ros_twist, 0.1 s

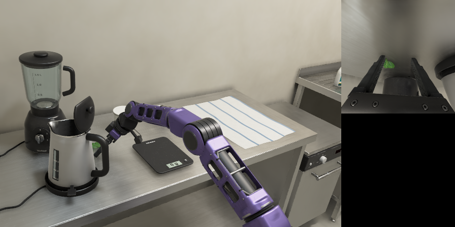R 663 -444 15, 57 -5 -82, 7 100 -1, 62. Camera 233 647 775, 14 -88 -45, -98 -20 9

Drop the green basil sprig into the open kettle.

twist: {linear: {x: 0.000, y: 0.000, z: 0.000}, angular: {x: 0.04, y: -0.01, z: 0.01}}
gripper: {position: 0.061}
